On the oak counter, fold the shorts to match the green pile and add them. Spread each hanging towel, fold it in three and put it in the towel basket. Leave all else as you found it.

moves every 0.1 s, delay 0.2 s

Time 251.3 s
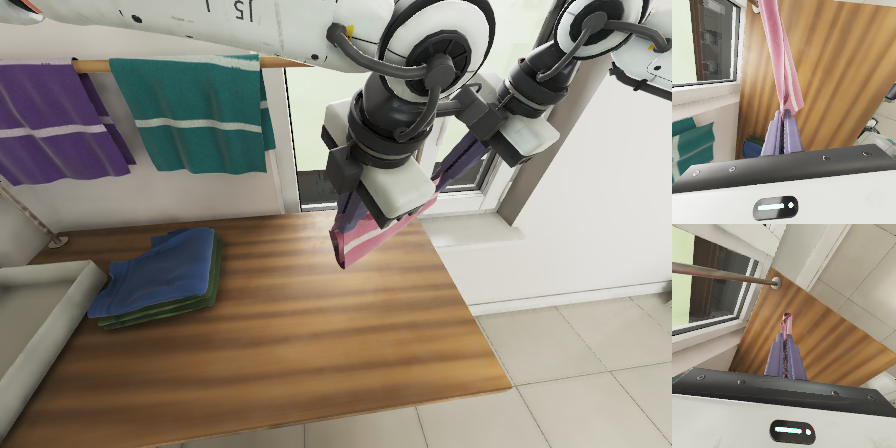C542 R549565352472591529550540423004e616525278 L507565324483591537552540424003e444493287 E500542

R504498505 L503499501
hold
hold
hold
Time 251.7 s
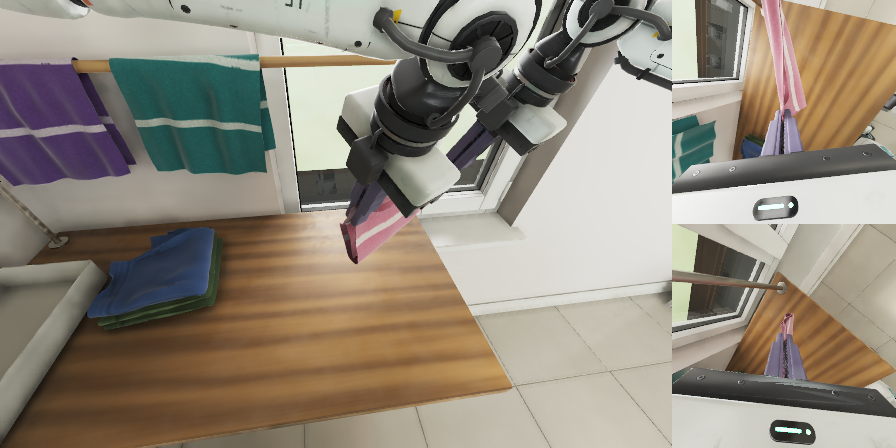C542 R550565354471591529552541425004e615525278 L509565325482591537554541426003e447493286 E500542

hold
hold
hold
hold
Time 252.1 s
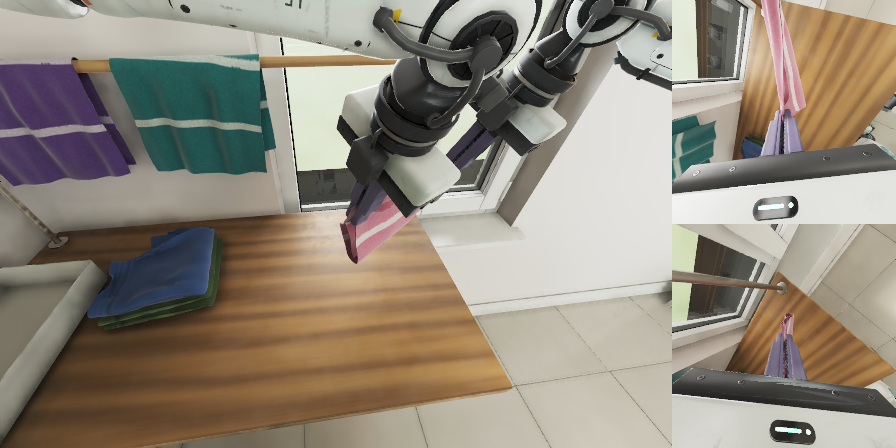C542 R550565354471591530552541425004e615525278 L509565325482591537554541426003e447493286 E500542

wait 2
B500500503
B499500511
B499500520
R500500501 B498500529
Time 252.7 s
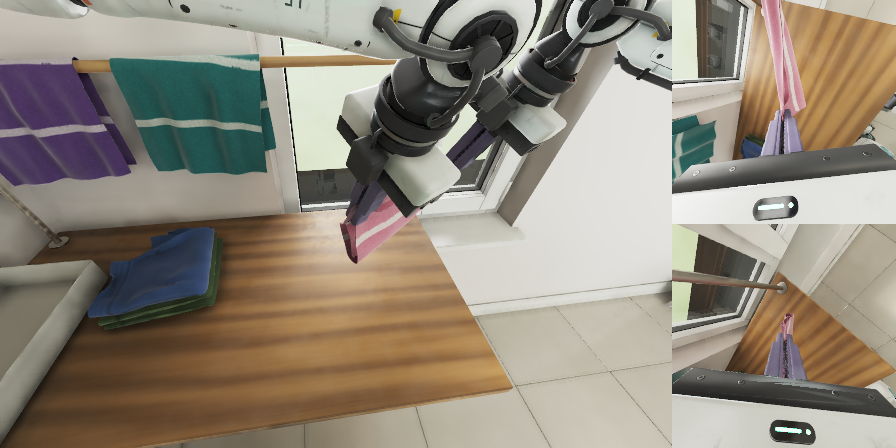C542 R550565354471591529552541425004e615525278 L509565325482591537554541426003e447493286 E500542

B497500538
R500500501 L498501499 B497500545
B497500552
R500501501 B496500559
